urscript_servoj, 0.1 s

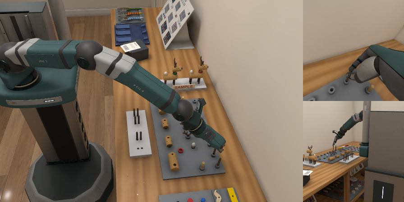R joints -65 69 52 15 39, 368 744 910, -25 36 -90, 82 57 0, 0, tips 15 36 124, 16 55 126, 6 44 71. Torso joints 673. Base. Camera 891 403 1707, -70 10 -71, 13 99 2
servoj([-1.1377, 1.2074, 0.9073, 0.2547, 0.6818])
rq_move(255)
set_thumb([0.015, 0.036, 0.124])
set_index([0.016, 0.055, 0.126])
set_middle([0.006, 0.044, 0.071])
set_torso([0.673])
set_base([0.000, 0.000, 0.0000])

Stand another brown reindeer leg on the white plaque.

servoj([-1.1335, 1.0918, 1.0397, 0.2375, 0.6818])
rq_move(254)
set_thumb([0.015, 0.040, 0.123])
set_index([0.016, 0.052, 0.125])
set_middle([0.006, 0.044, 0.070])
set_base([0.000, 0.000, -0.0007])
